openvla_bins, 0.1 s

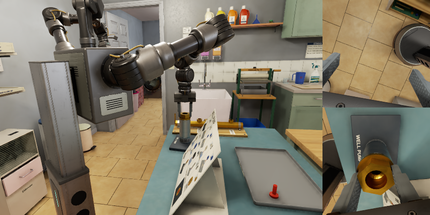R 127 37 1024, 4 96 26, 99 -1 -11, 47. L -363 -334 1342, 23 94 25, -4 27 -96, 110. Base. Camera 490, -3 -96 -27

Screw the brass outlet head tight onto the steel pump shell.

129 128 128 130 168 139 89 128 128 128 128 128 128 255 128 128 128
